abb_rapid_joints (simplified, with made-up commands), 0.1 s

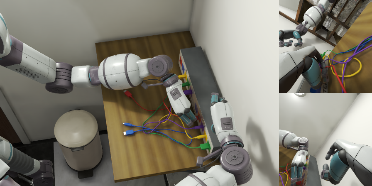R joints 65 38 -47 81 128 -54 -74, 776 -63 224, 16 67 -73, 9 72 68, 8, tips 24 38 133, 26 79 135, 9 55 93. L joints 37 13 -16 94 63 -66 -75, 738 19 38, 47 -28 -84, -5 94 -34, 0, tips 25 -48 132, 28 -67 135, 9 -54 83. Torso joints 533. Base. Camera 418 -640 1205, 10 58 -81, 98 -18 -1
T_ROB_R: MoveAbsJ [65.4,37.9,-47.2,81.2,128.0,-53.7,-73.7], v10, fine, tool0;
T_ROB_R: g_MoveTo 8.2;
T_ROB_R: Set_thumb [24.3,38.2,133.1];
T_ROB_R: Set_index [26.2,78.9,135.3];
T_ROB_R: Set_middle [8.8,54.7,92.6];
T_ROB_L: MoveAbsJ [36.7,13.3,-16.0,93.9,63.0,-65.5,-75.4], v10, fine, tool0;
T_ROB_L: g_MoveTo 0.0;
T_ROB_L: Set_thumb [24.9,-48.1,132.3];
T_ROB_L: Set_index [27.6,-67.2,134.7];
T_ROB_L: Set_middle [8.7,-53.7,83.3];
Set_torso [533.2];
Set_base [0.0,0.0,0.0];

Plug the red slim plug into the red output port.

T_ROB_R: MoveAbsJ [65.4,37.8,-47.2,81.1,128.0,-53.7,-73.8], v10, fine, tool0;
T_ROB_R: g_MoveTo 8.6;
T_ROB_R: Set_thumb [24.4,37.8,132.6];
T_ROB_R: Set_index [26.0,79.5,135.3];
T_ROB_R: Set_middle [8.8,54.8,92.6];
T_ROB_L: MoveAbsJ [37.7,13.2,-16.2,93.2,63.1,-67.0,-73.5], v40, fine, tool0;
T_ROB_L: Set_thumb [27.4,-67.1,121.8];
T_ROB_L: Set_index [31.4,-49.3,123.1];
T_ROB_L: Set_middle [8.7,-53.5,80.7];
